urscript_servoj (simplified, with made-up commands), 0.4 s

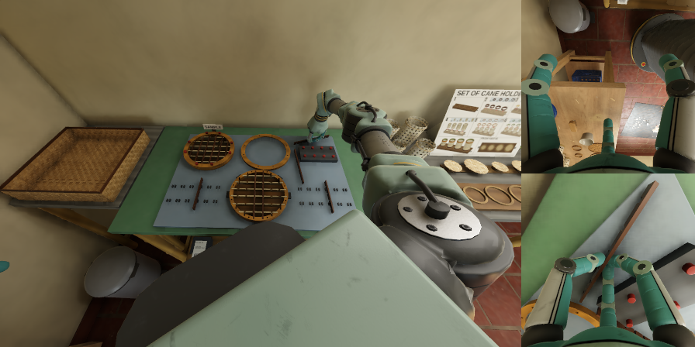R joints 67 50 -82 30 -113 76 -26, 548 -623 29, 12 -9 -99, -96 25 -14, 3, tips 0 -13 146, 5 4 146, -8 5 145. L joints 114 78 -95 120 -123 129 -93, 358 401 317, 0 0 -100, 0 -100 0, 142, tips 0 82 147, 71 -41 147, -71 -41 147. Torso joints 418. Base. Head -30 53. Camera 90 -38 645, 52 -31 -80, -51 -86 0
right: servoj([1.1732, 0.8691, -1.4268, 0.5181, -1.9741, 1.3216, -0.4610])
right: rq_move(249)
right: set_thumb([0.000, -0.013, 0.146])
right: set_index([0.005, 0.004, 0.146])
right: set_middle([-0.008, 0.005, 0.145])
left: servoj([1.9961, 1.3527, -1.6665, 2.0946, -2.1417, 2.2577, -1.6184])
left: rq_move(0)
left: set_thumb([0.000, 0.082, 0.147])
left: set_index([0.071, -0.041, 0.147])
left: set_middle([-0.071, -0.041, 0.147])
set_torso([0.418])
set_base([0.000, 0.000, 0.0000])
set_head([-0.5311, 0.9188])

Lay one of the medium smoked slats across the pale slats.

right: servoj([1.2040, 0.9276, -1.4490, 0.6497, -2.0061, 1.3547, -0.3994])
right: rq_move(255)
right: set_thumb([0.000, 0.000, 0.139])
right: set_index([-0.010, -0.006, 0.135])
right: set_middle([0.008, -0.005, 0.135])
set_base([0.000, 0.000, 0.0005])
